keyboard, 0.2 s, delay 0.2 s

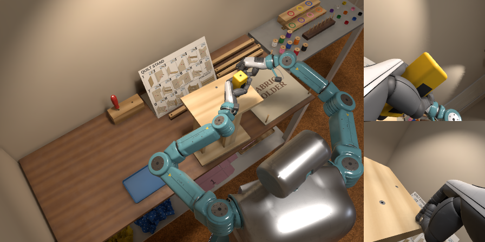R 237 1191 943, -50 87 -2, -83 -48 29, 0, tips 21 44 80, 18 43 122, 6 44 75. L 239 1030 795, 84 -7 54, 54 1 -84, 0, tips 19 -39 119, 21 -52 122, 5 -41 119. Base. Camera 2397, -2 86 51, 100 2 0

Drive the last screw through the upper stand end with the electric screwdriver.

L> f1
